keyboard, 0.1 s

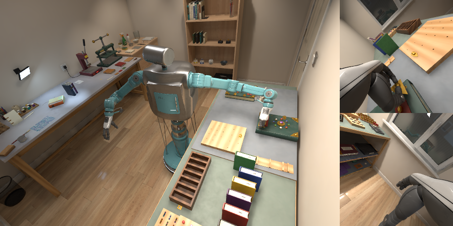R -577 886 921, 0 100 0, -37 0 -93, 96, tips 15 -12 123, 21 106 124, 4 106 125. L 495 940 882, -2 100 -3, 46 3 89, 4, tips 18 -33 106, 18 -59 108, 6 -44 67. Base. Camera 1014, -10 63 77, 99 15 0

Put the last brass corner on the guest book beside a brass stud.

L> a2 f3 x3
